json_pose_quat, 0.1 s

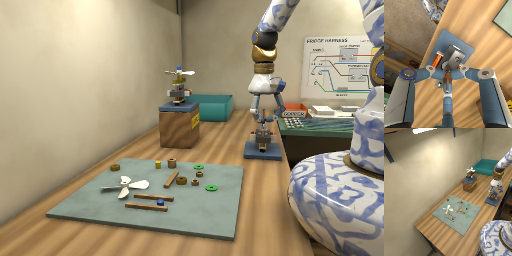R 332 -304 100, -3 2 -100, 99 16 -3, 12, tips 0 -15 132, 12 6 132, -12 7 131. Base. Camera 211 558 290, 37 -90 -24, -92 -38 -1
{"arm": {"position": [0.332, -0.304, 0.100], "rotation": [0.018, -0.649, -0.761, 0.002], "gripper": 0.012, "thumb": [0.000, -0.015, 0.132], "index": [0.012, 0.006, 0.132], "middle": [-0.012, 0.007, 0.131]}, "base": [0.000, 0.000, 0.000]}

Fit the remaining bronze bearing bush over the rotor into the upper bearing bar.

{"arm": {"position": [0.331, -0.304, 0.097], "rotation": [0.017, -0.649, -0.761, 0.003], "gripper": 0.000, "thumb": [0.000, -0.009, 0.129], "index": [0.007, 0.002, 0.128], "middle": [-0.008, 0.004, 0.128]}}
